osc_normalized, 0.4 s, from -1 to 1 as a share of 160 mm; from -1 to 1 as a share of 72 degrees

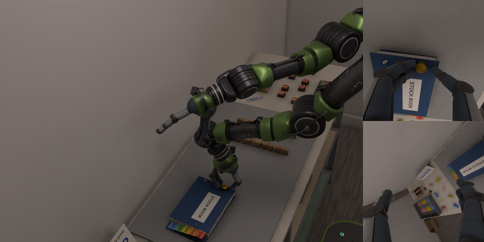R 610 485 430, 47 42 -78, -47 -62 -62, 126, tips 0 -75 145, 12 74 147, -12 74 146. L 553 323 71, 4 0 -100, -100 3 -4, 31, tips 0 24 145, 12 -24 146, -12 -24 146. Base. Camera 97 1275 1243, 42 -65 -63, -88 -47 -10

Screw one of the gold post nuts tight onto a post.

[0.000, 0.000, 0.000, 0.000, 0.000, 0.000, -1.00, 0.000, 0.000, 0.000, 0.000, 0.000, 0.000, 0.000, 0.000, 0.000, 0.024, -0.034, -0.001, 0.001, 0.002, 0.678, 0.52, 0.000, 0.000, 0.000, 0.000, 0.000, 0.000, 0.000, 0.000, 0.000, 0.000, 0.000, 0.000]
